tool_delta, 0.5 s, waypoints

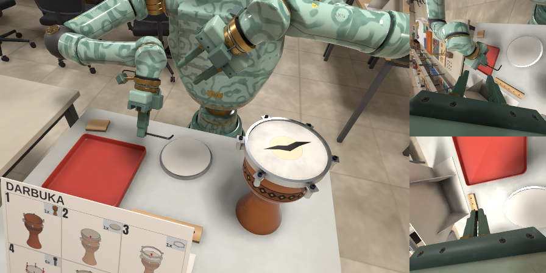R -148 518 501, -13 88 -45, 22 47 86, 5. L -14 316 503, -69 71 17, 69 71 -16, 40. Base. Camera 732, 4 72 69, 100 -5 0

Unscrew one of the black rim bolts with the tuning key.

R461462462512463441495 L500500500 B500500500
